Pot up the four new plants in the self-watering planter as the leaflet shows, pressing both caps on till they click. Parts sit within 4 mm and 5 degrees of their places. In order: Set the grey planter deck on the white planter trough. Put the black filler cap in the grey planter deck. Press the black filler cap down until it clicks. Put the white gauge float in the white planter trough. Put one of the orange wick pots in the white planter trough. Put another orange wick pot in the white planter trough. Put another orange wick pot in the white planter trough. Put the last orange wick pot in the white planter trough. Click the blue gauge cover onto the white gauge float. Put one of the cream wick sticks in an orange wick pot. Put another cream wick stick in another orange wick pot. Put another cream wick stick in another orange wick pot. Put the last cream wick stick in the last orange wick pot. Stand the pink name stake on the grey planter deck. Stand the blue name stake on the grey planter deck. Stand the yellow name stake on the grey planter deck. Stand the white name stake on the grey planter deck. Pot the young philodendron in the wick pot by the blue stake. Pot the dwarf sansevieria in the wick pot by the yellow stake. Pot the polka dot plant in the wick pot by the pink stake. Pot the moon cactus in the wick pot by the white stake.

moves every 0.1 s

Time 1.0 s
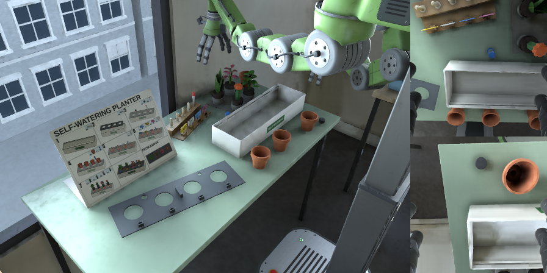C538 R632679592500600500433500426126t518426647i518574647m482574647r482426647e648643521 L511648579500600500567500574126t518574647i518426647m482426647r482574647e545611514

R500499498 L501499497t500499500i500501500m500501500r500499500
R499499502t500506500i500494500m500494500r500506500 L500500496500499500500t500494500i500506500m500506500r500494500
R498499507t500512500i500489500m500489500r500511500 L499501493500496500500t500488500i500512500m500512500r500488500
R496499516t500511500i500489500m500489500r500511500 L497504486500492500500t500489500i500511500m500511500r500489500
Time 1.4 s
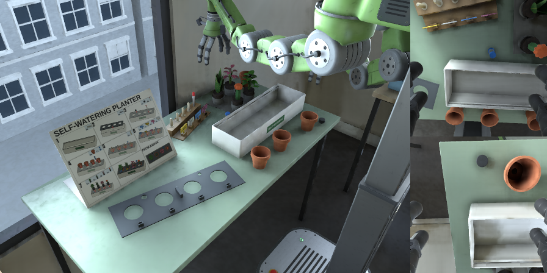C538 R632679595500600500433500426113t518435647i518565647m482565647r482435647e647643523 L511648577500600500564500577113t518565647i518435647m482435647r482565647e545612514

R493499527t500509499i500490499m500490499r500510499 L496508480500488500500t500491500i500511500m500511500r500489500
R491499533t500506500i500489500m500489500r500511500 L495511475500484500500t500494500i500511500m500511500r500489500
R490499535501499500500t500505500i500489500m500489500r500511500 L494511473500482500500t500495500i500511500m500511500r500489500
R492499528t500505500i500489500m500489500r500511500 L494511471500482500500t500495500i500511500m500511500r500489500
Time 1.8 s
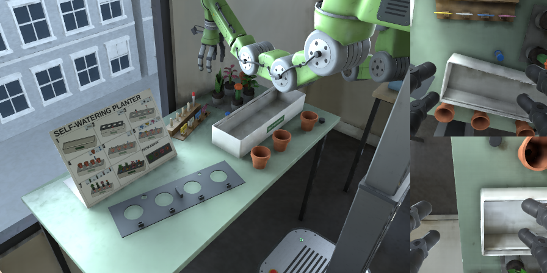C538 R628679610500600499433499425092t518444647i518552647m482552647r482448647e644642537 L508653568500600501544500590091t518556647i518449647m482449647r482551647e545619506

R495498518t500507500i500496500m500496500r500504500 L494511471500482500500t500493500i500511500m500511500r500489500
R498498508t500508500i500496500m500496500r500504500 L494512471499481499500t500492500i500511500m500511500r500489500
Rt500498500 L494512471499481499500t500492500i500512500m500512500r500488500
Rt500505500i500483499m500483499r500517499 L494512471499482500500t500491500i500512500m500512500r500488500
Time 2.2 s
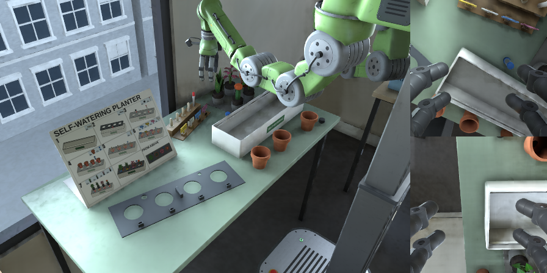C538 R627679613500600500433500425082t518448647i518546647m482546647r482454647e643642542 L505659556500600501516500599068t518546647i518462647m482462647r482538647e546624497

Rt500501500i500499500m500499500r500501500 L494512472500482500500t500491500i500512500m500512500r500488500
R500499499t500505500i500497500m500497500r500503500 L493512473500482500500t500492500i500512500m500512500r500488500
Ri500507500m500507500r500493500 L493512473499482499500t500489500i500507500m500507500r500493500
L493512473499482499500t500488500i500506500m500506500r500494500
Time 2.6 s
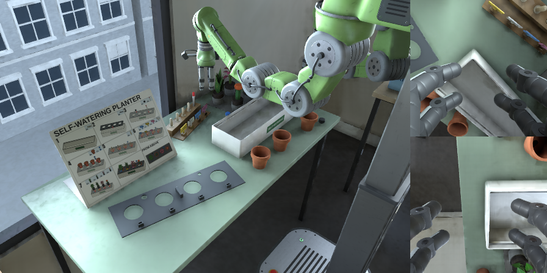C538 R627679613500600500433500425074t518453647i518543647m482543647r482457647e643642542 L502664544500600500489500599043t518534647i518474647m482474647r482526647e547629489

Re499501501 L494512472499481500500t500487500i500504500m500504500r500496500e503507482
L494512472500481500500t500496499i500507498m500507498r500493498
L494512472500482500500t500487496i500521493m500521493r500479493
L494512472499482500500t500497499i500503499m500503499r500497499
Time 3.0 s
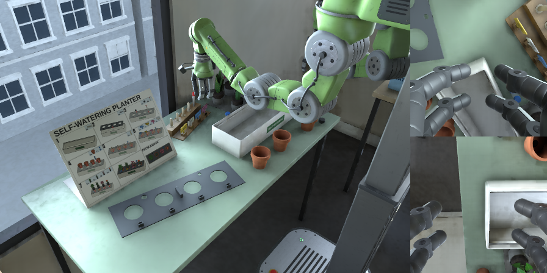C538 R627679613500600500433500425076t518454647i518546647m482546647r482454647e643642542 L499670532500600500461500592016t518520645i518488643m482488643r482512643e548634480

L493512473499482500500t500490498i500509497m500509497r500491497
L493512473500482500500t500503502i500489503m500489503r500511503
L494512473500481500500i500491503m500491503r500509503
L494512472500481500500
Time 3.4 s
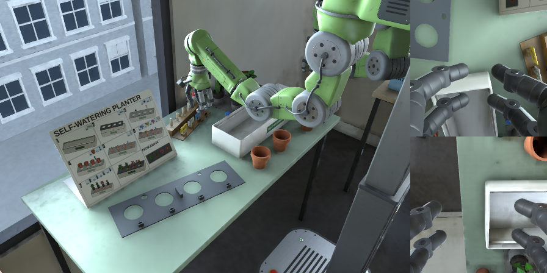C538 R627679613500600500433500425076t518454647i518546647m482546647r482454647e643642542 L496675521500600501436499577025t518521646i518480646m482480646r482520646e550640473

L494512472499482500500
L494512473499482500500
L494512473500482500500
L494512473500482500500
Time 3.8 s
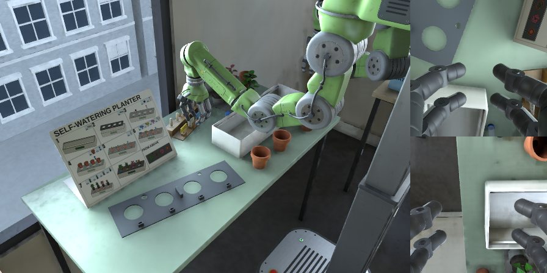C538 R627679613500600500433500425076t518454647i518546647m482546647r482454647e643642542 L493681509500600500418500557028t518522647i518478647m482478647r482522647e551646467

L494512473500482500500
L494512473500481500500
L494512473499481500500
L494512473499482500500
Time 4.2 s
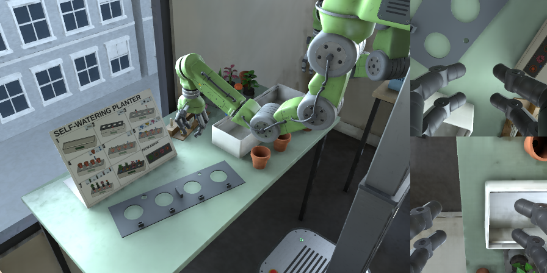C538 R627679613500600500433500425076t518454647i518546647m482546647r482454647e643642542 L490686498500600500405500531028t518522647i518478647m482478647r482522647e552651462

L494512473500482500500
L494512473500482500500
L494512473499482500500
L494511473499482500500
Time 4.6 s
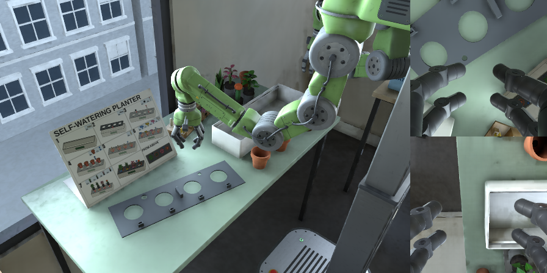C538 R627679613500600500433500425076t518454647i518546647m482546647r482454647e643642542 L487692486500600500400500504028t518522647i518478647m482478647r482522647e553656457

L493511473500481500500
L494512473500481500500
L494512473500482500500
L494512473500482501500
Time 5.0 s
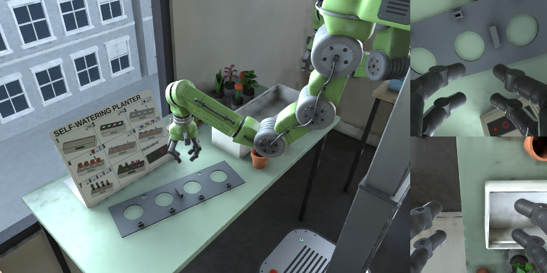C538 R627679613500600500433500425076t518454647i518546647m482546647r482454647e643642542 L484697474500600500403500475028t518522647i518478647m482478647r482522647e553659453

L494513473499482501500
L495516475499483500500
L495519478500485500500
L497519484500489500500
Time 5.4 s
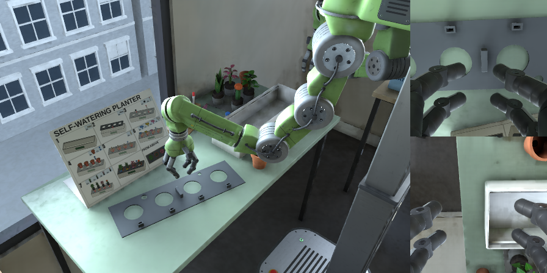C538 R627679613500600500433500425076t518454647i518546647m482546647r482454647e643642542 L481705464501600500412501453028t518522647i518478647m482478647r482522647e554661449

L499517492500494501500
L501511497
L501504499
hold
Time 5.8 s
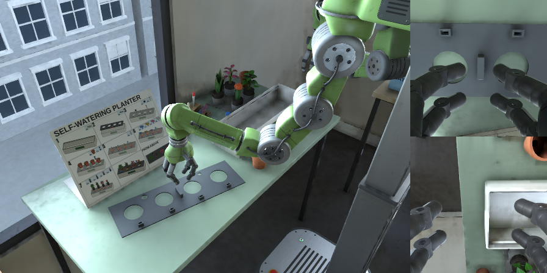C538 R627679613500600500433500425076t518454647i518546647m482546647r482454647e643642542 L481709463500600500414500450028t518522647i518478647m482478647r482522647e555662449

hold
Re501483495 Le500490501
hold
L501499499
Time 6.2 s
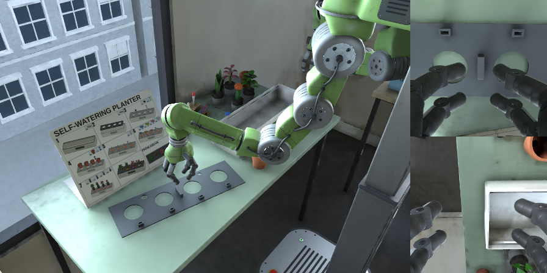C538 R627679613500600500433500425076t518454647i518546647m482546647r482454647e643638541 L481709463500600500414500450028t518522647i518478647m482478647r482522647e555662449

L502499499
Le500490499
L501499499
Le499490500
hold
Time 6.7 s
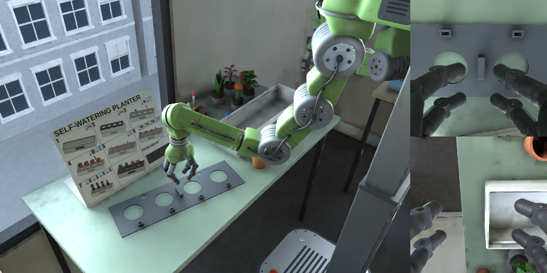C538 R627679613500600500433500425076t518454647i518546647m482546647r482454647e643638541 L481709463500600500414500450028t518522647i518478647m482478647r482522647e555662449

hold
L500500500
L498503502
L495507504500499500500
L494515505
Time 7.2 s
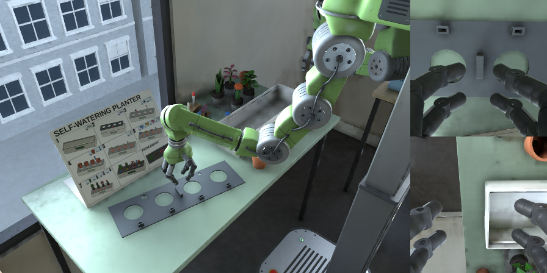C538 R627679613500600500433500425076t518454647i518546647m482546647r482454647e643638541 L479712464500600500414500449028t518522647i518478647m482478647r482522647e554662449

L495522505500499500500
L498528502
L499531500
L501529499
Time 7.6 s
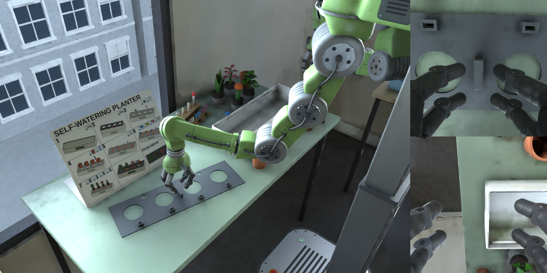C538 R627679613500600500433500425076t518454647i518546647m482546647r482454647e643638541 L478724465501600499414500449028t518522647i518478647m482478647r482522647e553662449

L501524499
L501517499
L502511499
L501505499
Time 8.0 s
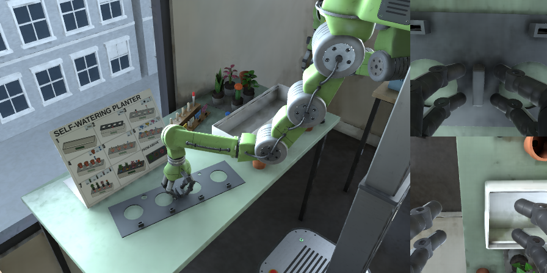C538 R627679613500600500433500425076t518454647i518546647m482546647r482454647e643638541 L478731465500600500414500448028t518522647i518478647m482478647r482522647e553662449

hold
hold
Lt500497500i500503500m500503500r500497500
Lt500495500i500505500m500505500r500495500
Lt500495500i500505500m500505500r500495500
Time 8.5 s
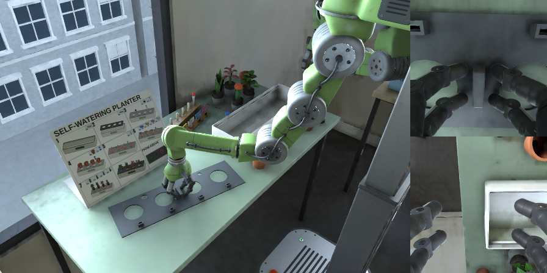C538 R627679613500600500433500425076t518454647i518546647m482546647r482454647e643638541 L478732465500600500414500448021t518518647i518482647m482481647r482518647e554662449

Lt500495500i500505500m500505500r500495500
Lt500495500i500505500m500505500r500495500
Lt500495500i500505500m500505500r500495500
Lt500495500i500506500m500505500r500494500
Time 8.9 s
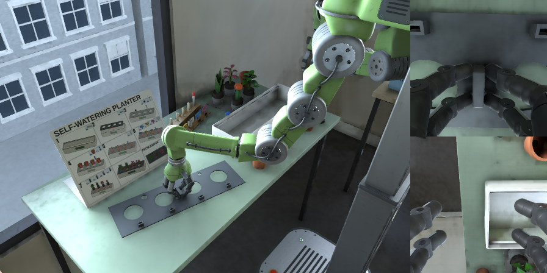C538 R627679613500600500433500425076t518454647i518546647m482546647r482454647e643638541 L478732465500600500414500448010t518513647i518487647m482487647r482513647e554662449

Lt500497500i500506500m500506500r500494500
Lt500494497i500509496m500509496r500491496
Lt500483491i500525486m500525486r500476486
Lt500473484i500537475m500537475r500463475
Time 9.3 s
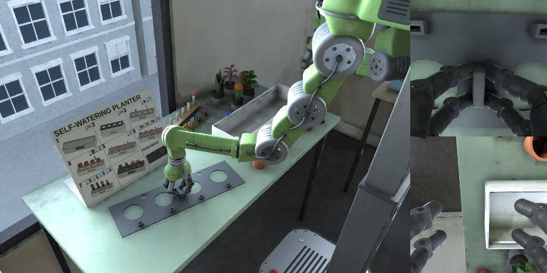C538 R627679613500600500433500425076t518454647i518546647m482546647r482454647e643638541 L478732465500600500414500448006t518511646i518489646m482489646r482511646e554663449

Lt500472483i500539473m500539473r500461473
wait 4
L500498500
hold
hold
hold
L501492500
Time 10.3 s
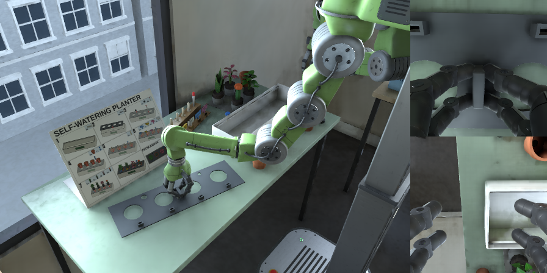C538 R627679613500600500433500425076t518454647i518546647m482546647r482454647e643638541 L478732465500600500414500449005t518510646i518489646m482489646r482511646e553662449

L501484500
L501475502
L502469503500499499500
L502466505
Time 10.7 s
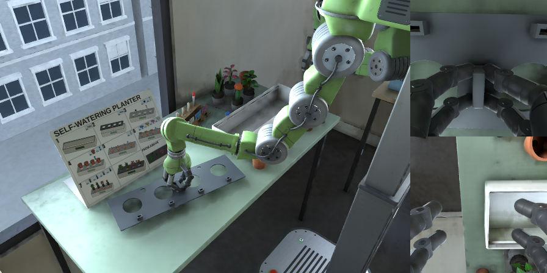C538 R627679613500600500433500425076t518454647i518546647m482546647r482454647e643638541 L478722466500600500415500448005t518510646i518489646m482489646r482511646e554662450

L502466507500498500500
L503467509
L503467511500498499500
L504469514500498499500
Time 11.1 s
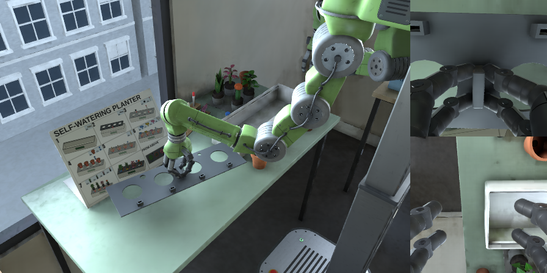C538 R627679613500600500433500425076t518454647i518546647m482546647r482454647e643638541 L479708470500600500416500446005t518510646i518489646m482489646r482511646e553661451

L505472518500498500500
L506478523500498500500
L507483527500498499500
L509490530500498499500
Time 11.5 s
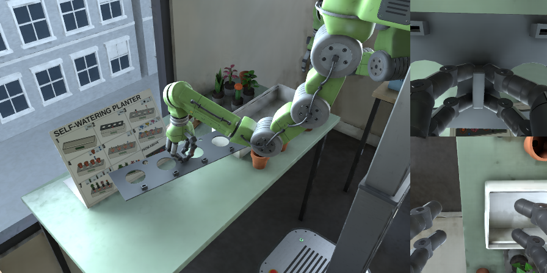C538 R627679613500600500433500425076t518454647i518546647m482546647r482454647e643638541 L482699479500600500418500443005t518510646i518489646m482489646r482511646e551659455

L510495531
L513498530501499500500
L515498529501498500500
L518499527500498500500
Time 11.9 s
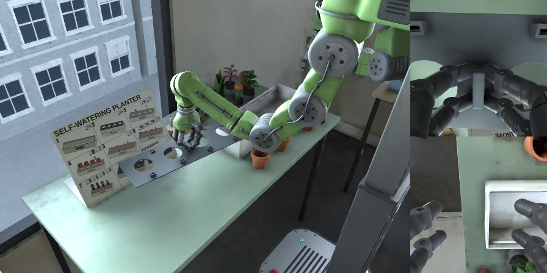C538 R627679613500600500433500425076t518454647i518546647m482546647r482454647e643638541 L487698493500600500419500441005t518510646i518489646m482489646r482511646e552658459

L520499526500498500500
L521499525
L522498525501498500500
L523498524
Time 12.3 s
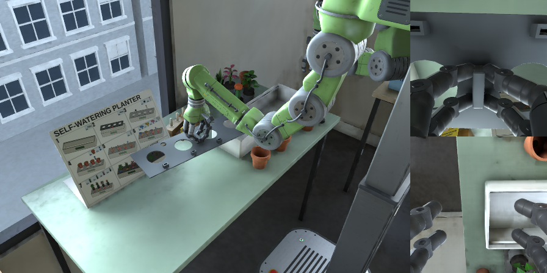C538 R627679613500600500433500425076t518454647i518546647m482546647r482454647e643638541 L496698505500600500421499439005t518510646i518489646m482489646r482511646e556659462

L523499524500499499500
L523499523500498499500
L523498523
L524498523501498500500
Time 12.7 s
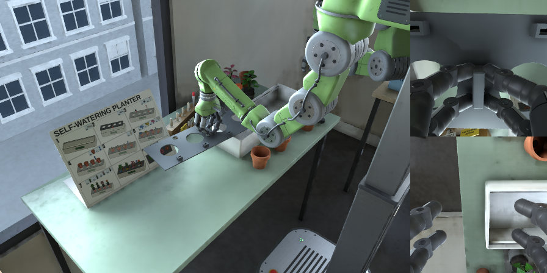C538 R627679613500600500433500425076t518454647i518546647m482546647r482454647e643638541 L506698515500600499422500437005t518510646i518489646m482489646r482511646e559659465

L524498523
L523499522501499500500
L523499522500498500500
L524499523
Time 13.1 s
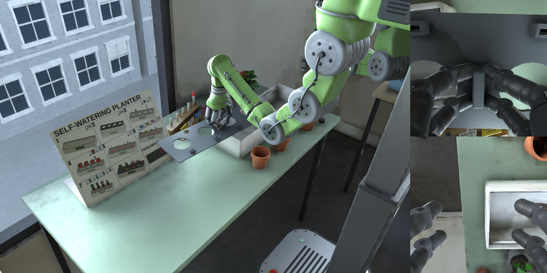C538 R627679613500600500433500425076t518454647i518546647m482546647r482454647e643638541 L516698526500600500424499435005t518510646i518489646m482489646r482511646e562660469

L524499523500498499500
L523498522501498499500
L523498522
L523498522501499500500
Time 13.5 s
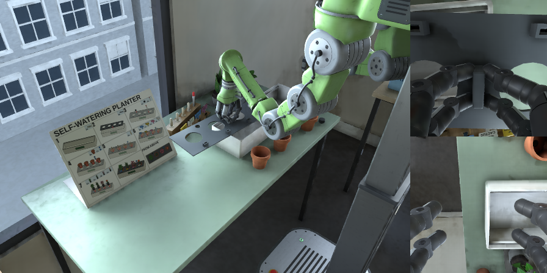C538 R627679613500600500433500425076t518454647i518546647m482546647r482454647e643638541 L526698536500600499425500433005t518510646i518489646m482489646r482511646e564659474

L523498523501498500500
L524499522500498500500
L524498522500498500500
L523498522
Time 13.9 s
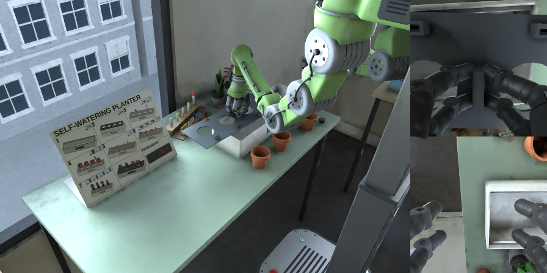C538 R627679613500600500433500425076t518454647i518546647m482546647r482454647e643638541 L537698547500600499428499431005t518510646i518489646m482489646r482511646e567657479

L523498522501499499500
L523498522501498499500
L523499522501498500500
L523499522501498500500
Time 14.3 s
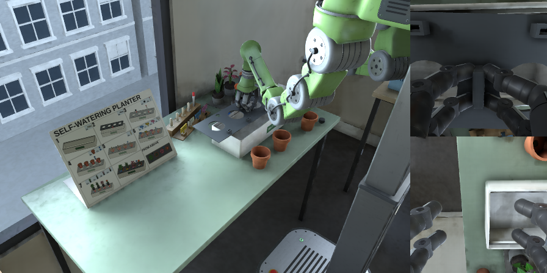C538 R627679614500600500433500425076t518454647i518546647m482546647r482454647e643638541 L547698557500600499429500429005t518510646i518489646m482489646r482511646e569655486

L524499522
L523499522501499500500
L523501522501498500500
L522504521
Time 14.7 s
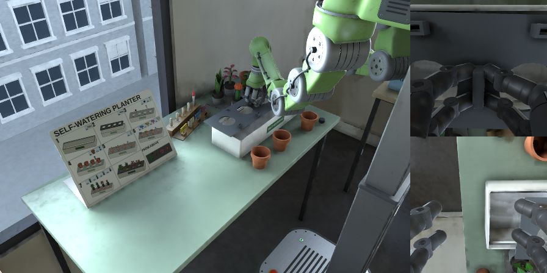C538 R627679614500600500433500425076t518454647i518546647m482546647r482454647e643638541 L557699568500600499431500427005t518510646i518489646m482489646r482511646e572650493

L520508519501499500500
L513511512
L506511504
L502506499
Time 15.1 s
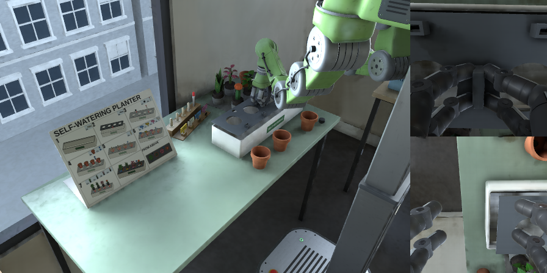C538 R627679614500600500433500425076t518454647i518546647m482546647r482454647e643638541 L564704574500600500432500427005t518510646i518489646m482489646r482510646e575648498

L500501498
hold
hold
hold
hold
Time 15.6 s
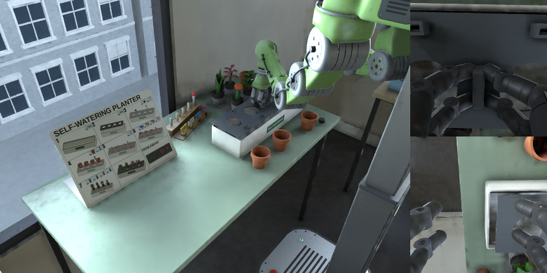C538 R627679613500600500433500425076t518454647i518546647m482546647r482454647e643638541 L564704574500600500432500427005t518510646i518489646m482489646r482511646e575648497

L499499498
hold
hold
hold
L501498498499499499500
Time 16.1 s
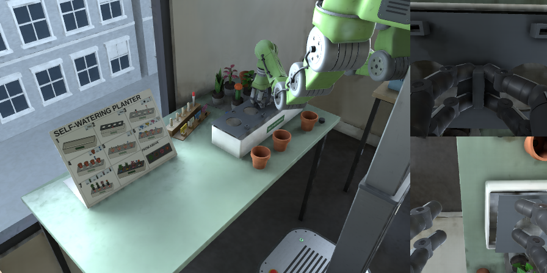C538 R627679613500600500433500425076t518454647i518546647m482546647r482454647e643638541 L563704574500600500432500427005t518510646i518489646m482489646r482511646e575648497

L502499499
L503499499499500498500i500539472r500462474
L504499499498500498500
L504499500498500498500
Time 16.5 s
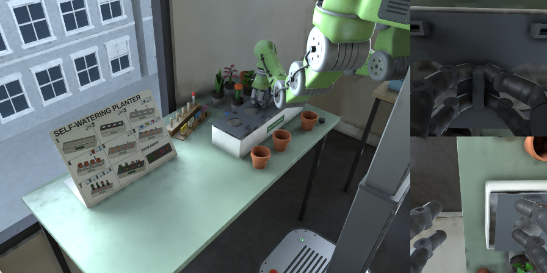C538 R627679614500600500433500425076t518454647i518546647m482546647r482454647e643638541 L565705574502600498432500426005t518510646i518489646m482489646r482511646e574647499

L505500499498500498500
L504501499498500498500
L502502499498500498500
L501503499499500498500
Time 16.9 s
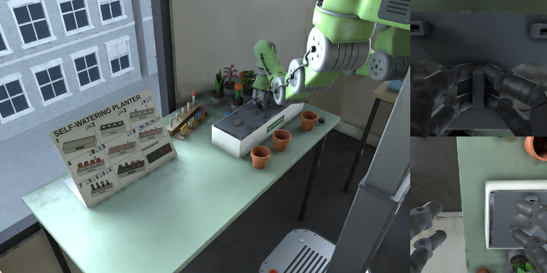C538 R627679613500600500433500425076t518454647i518546647m482546647r482454647e643638541 L566706574505600494432499426005t518510646i518489646m482489646r482511646e574645501

L500503500
L499501503500500500500
L499500504
L500501504
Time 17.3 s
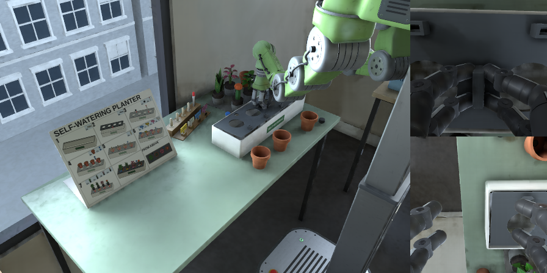C538 R627679613500600500433500425076t518454647i518546647m482546647r482454647e643638541 L566707576506600493432499426005t518510646i518489646m482489646r482511646e574643503

L500500504501500501500
L500500501502500501500
L500499500503500501500
L500500500503500502500
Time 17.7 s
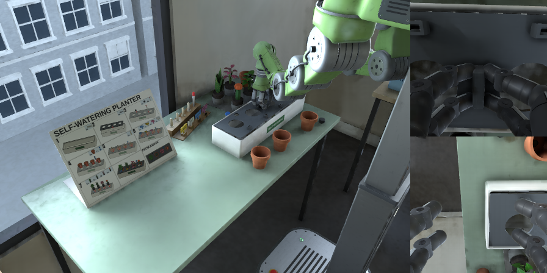C538 R627679613500600500433500425076t518454647i518546647m482546647r482454647e643638541 L566708577505600495432500426005t518510646i518489646m482489646r482511646e574643503

L500501500503500502500
L500501499503500502500
L500501498503500502500
L500501497
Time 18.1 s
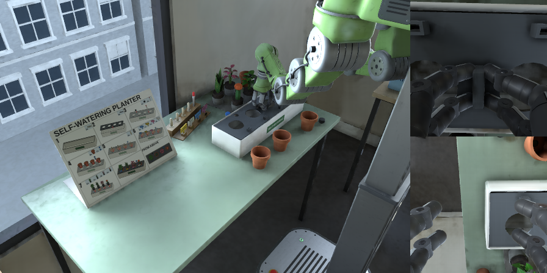C538 R627679613500600500433500425076t518454647i518546647m482546647r482454647e643638541 L566710576502600499432501426005t518510646i518489646m482489646r482511646e575646500

L500502496502500501500
L500502495
hold
hold
